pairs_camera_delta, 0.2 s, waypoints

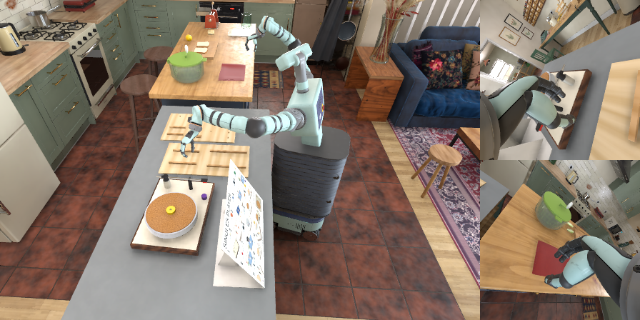R 75 -730 1927, -1 73 68, -86 -35 37, 37, tips 13 14 105, 20 64 106, 5 64 106. L -251 -35 1430, 3 84 54, 58 -46 68, 37, tips 13 -14 104, 20 -64 106, 5 -64 105. Base. Camera 1089, 1 -74 -68

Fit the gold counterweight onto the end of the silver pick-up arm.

R: position x=+0 y=+0 z=+0 rotation rx=+0.0 ry=+0.0 rz=+0.0 grip=+1 thumb thumb_x=+0 thumb_y=+0 thumb_z=+0 middle middle_x=+0 middle_y=+0 middle_z=+0 | L: position x=+13 y=-34 z=+37 rotation rx=-2.1 ry=+7.4 rz=+5.3 grip=+1 thumb thumb_x=+0 thumb_y=+0 thumb_z=+0 index index_x=+0 index_y=+0 index_z=+0 middle middle_x=+0 middle_y=+0 middle_z=+0 | base forward=+0 left=+0 turn_left=+0.0
